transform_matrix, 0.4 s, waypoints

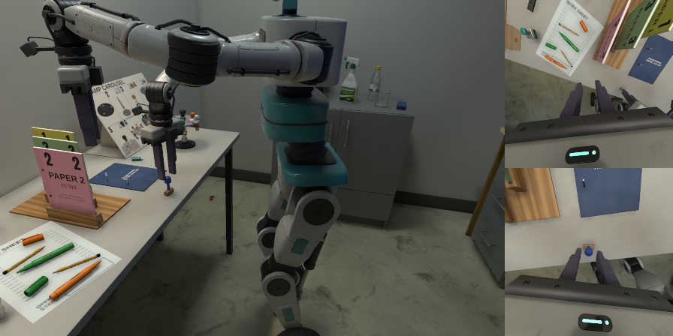R 442 85 839, 0 0 -100, -53 -85 0, 38. L 557 290 1038, 0 0 -100, 21 -98 0, 32. Base. Camera 222 1006 1313, -5 -89 -44, -100 5 2
right matrix: 0.845 -0.534 0.001 0.442 -0.534 -0.845 -0.003 0.085 0.002 0.002 -1.000 0.839; gripper: 0.038
left matrix: 0.979 0.206 -0.002 0.557 0.206 -0.979 0.001 0.290 -0.002 -0.002 -1.000 1.038; gripper: 0.032
base: 0.000 0.000 0.000

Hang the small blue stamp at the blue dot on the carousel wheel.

right matrix: 0.845 -0.534 0.003 0.442 -0.534 -0.845 -0.001 0.085 0.003 0.000 -1.000 0.821; gripper: 0.014
left matrix: 0.979 0.206 -0.002 0.556 0.206 -0.979 0.001 0.290 -0.002 -0.002 -1.000 1.038
